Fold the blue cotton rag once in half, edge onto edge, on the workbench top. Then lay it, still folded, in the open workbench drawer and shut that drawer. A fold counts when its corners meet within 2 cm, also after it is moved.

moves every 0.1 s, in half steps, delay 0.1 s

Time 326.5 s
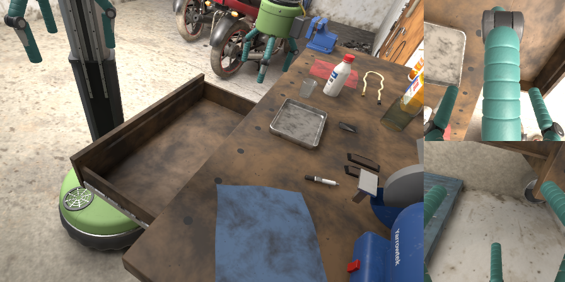C544 R454543337500600500597500525102e385487347 L540564380500600500403500475102e538487447

hold
R500504500 L500504500
R500518500e500518500 L500518500e500518500
R500536500e500536500 L500536500e500536500
R500556500e500554500 L500554500e500552500
R501568498e500562500 L501568498e501558498
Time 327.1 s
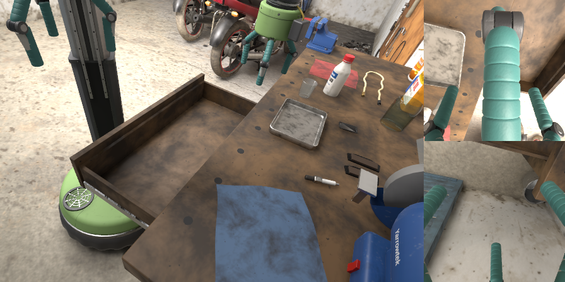C544 R454546337500600500597500524102e385489347 L540566380500600500403500475102e538489447

R501568498e500562500 L501568498e501558498
R500562500e500560500 L500562500e501558498
R500558500e500558500 L500558500e500556500
R499554502e500556500 L500554500e500558500
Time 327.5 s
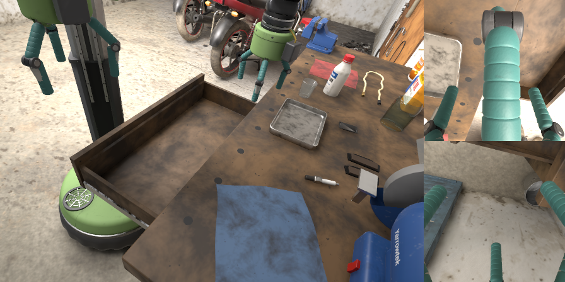C544 R454556337500600500597500525102e385499347 L540577380500600500403500475102e539498447

R500546500e500552500 L500546500e501558503
R500530500e499538502 L500530500e500544504
hold
hold
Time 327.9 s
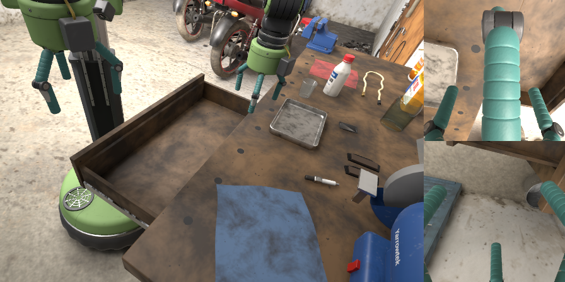C544 R454564337500600500597500525102e385507347 L540584380500600500403500475102e539507447

hold
hold
hold
hold
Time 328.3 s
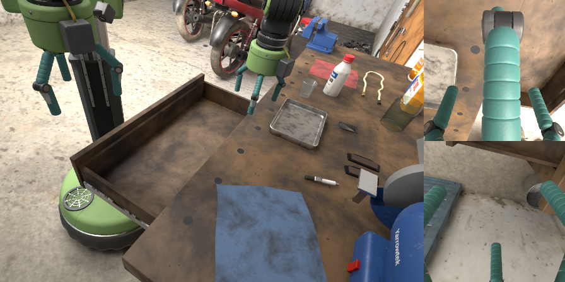C544 R454564337500600500597500524102e385508347 L540585380500600500403500475102e538509447

R510514498507500488495 L505500489488496508500
R520528498513500475488 L506496476472492514500
R534548497524502456500 L509492454452486525500e503636563
R547560497527504442492 L513490436438484532500e491672561
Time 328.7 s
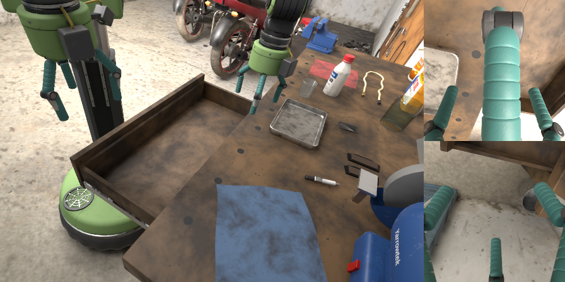C544 R456567337507600504597492524090e383510346 L541584378496600492404494473102e539512450

R554570495532508431500 L521488417429480539500e479670543
R558572492531514424493 L529486404422480538500e473646523
R557574490530520421500 L528484401428484536500
R554572491528528421494 L524486406438488528500
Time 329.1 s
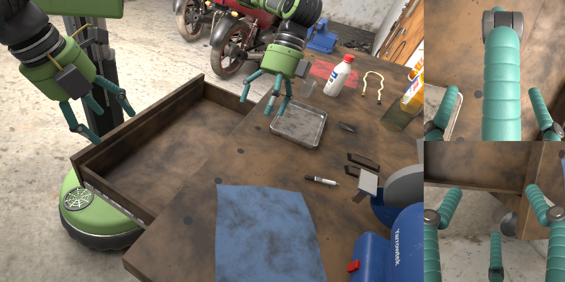C544 R464578337543588519587454516076e373525343 L544582365479586454411463472102e537538458

R552570490525534422500 L518490414456496520500
R550566491524540425493 L514492419472502510500
R544564489520546430500 L512494422488510502500
R542560488518552434494 L511496424499514493500
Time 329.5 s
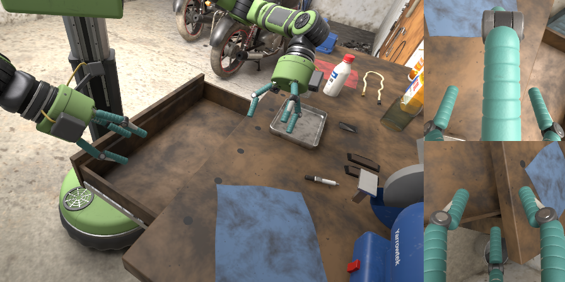C544 R473589335578559519561421493062e363548346 L547581351471570434417448481102e534549453

R536556487514556438500 L513496425512520483500
R533550490508558440500 L514494423522522475500e488502357
R526546491503558447493 L516492422534526462500
R518540493497556457500e511558550 L518490423543526451500
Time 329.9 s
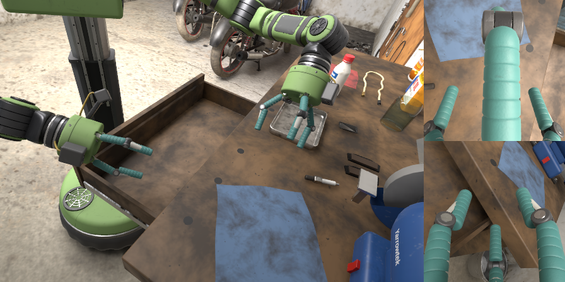C544 R479597333596529496526407473053e359568357 L549581339471576442411456488102e534550436

R509532493493550471494e515522520 L520486430550528441500
R505524493493544486500e518492493 L522484440553526434500
R503524493493538501494 L524484449553526427500
R503522493491536516500 L523486458551524424500
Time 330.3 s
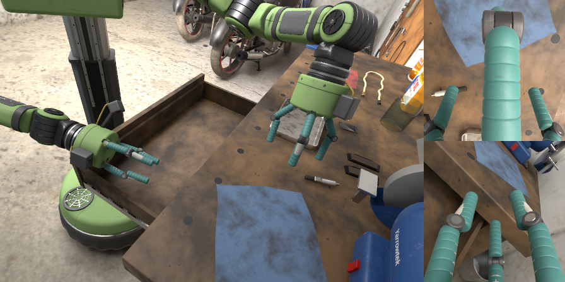C544 R481602333594512469503404472039e361575363 L552580328490594469401488495102e529543410

R504522495491532525497 L521486466546524429500
R503518497493526527500e542452464 L518492473537520440500
R501514498494518524500e535456469 L512494481527514457500
R501508498
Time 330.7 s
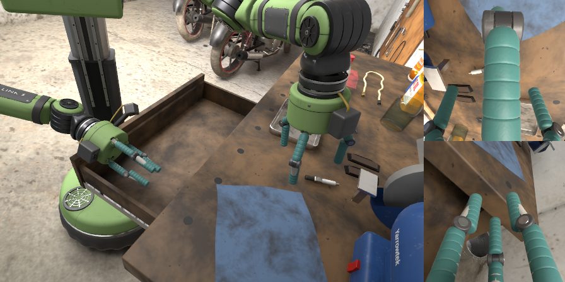C544 R482605332586521453510404475032e367570359 L555578322524597492404524510102e520534393

hold
L502500501502500496500
L500500500
hold
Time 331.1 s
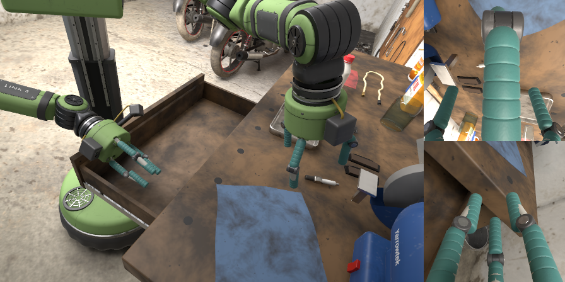C544 R482606332584524451513404476032e369566356 L555577322531595496406531513102e517533390

R503500499 L499504497500500500492
R513506495499502497500e517498501 L492512492499500497500
R527510488498502495500e534500506 L485524485499500493477
R547518481495500491500e555510519 L469548471499500487500
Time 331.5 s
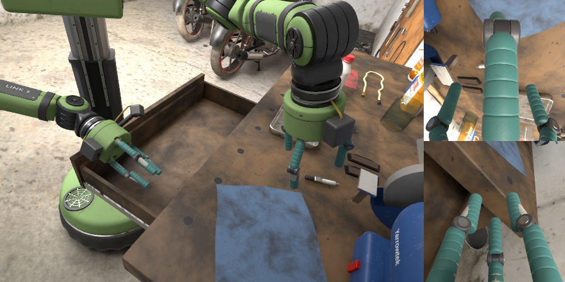C544 R483606331584523450513404476032e370566356 L555578321531595496406532513091e516533390

R561524474492500488500e567522536 L455570459497500481478
R559526475492500488500 L445584450496500479500
R551522478493500491500 L447586451497500477492
R532514488496500494500 L458576460497500481500
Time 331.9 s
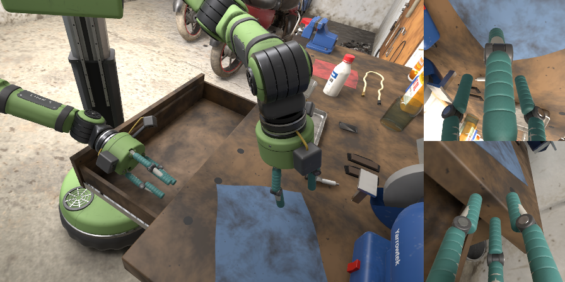C544 R492610327585516449507402480032e380569360 L548589315540591495410541512060e512539387

L470564474
L483554484498500495500
L491550492
L496546494
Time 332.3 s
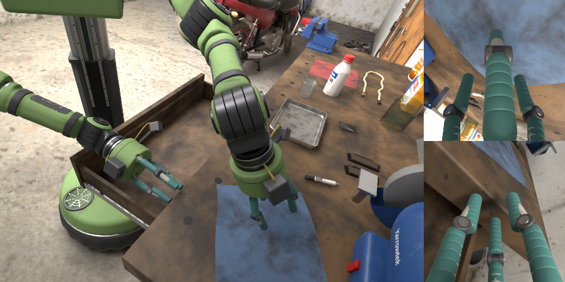C544 R494611326585514449505402481032e385570364 L543599310547588494412547512060e504543382

L497540497
L499526497
R500500500
hold
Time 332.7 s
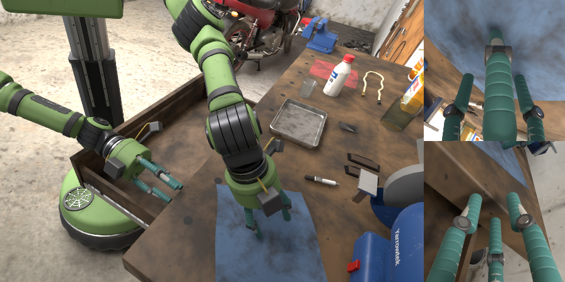C544 R495611326585514449505402481032e385570364 L543605310547588494413547512060e500545381

hold
hold
hold
L499504502
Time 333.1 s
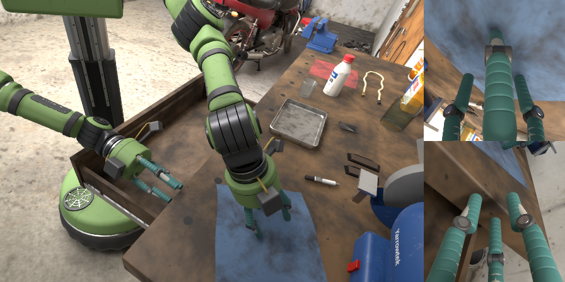C544 R494611326585514449505402481032e385570364 L543605310547588494413547512060e500545380

L496506509500504500500
L491506520500510500500
L482506540502522501500
L474506561502534501500
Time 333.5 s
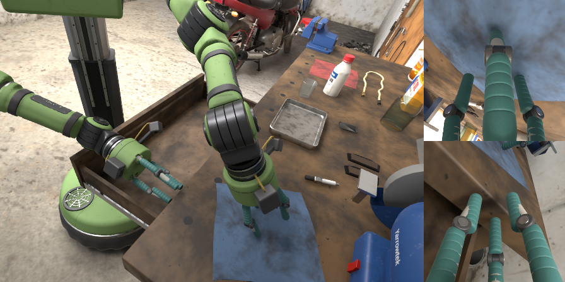C544 R494611326585514449505402481032e385570364 L542605311547588492413547514060e503546383

L467506577502542501500
L461506585502546501500
L459508589502548501500
L458508586502548501500
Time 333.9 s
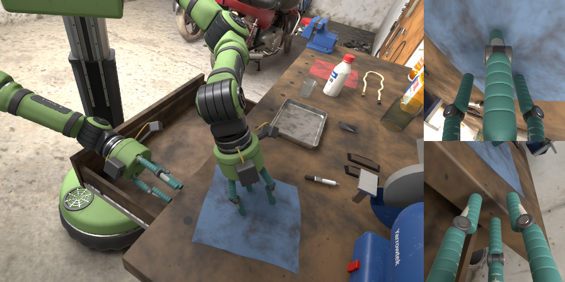C544 R495611326585514449505402481032e385570364 L537605322544588482418548533060e518553399

L459508578502542501500
L459508569504534502500
L461508555504522502500
L463508541
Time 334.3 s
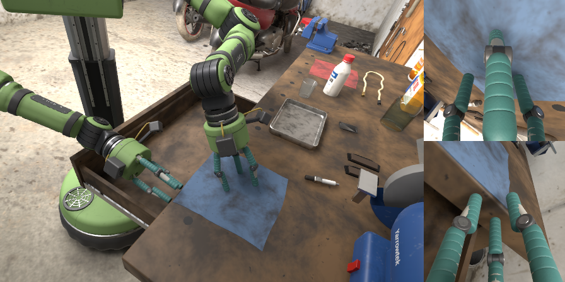C544 R495611326585514449505402481032e385570364 L530605333539588472428548550059e527554415

L471508527
hold
hold
hold
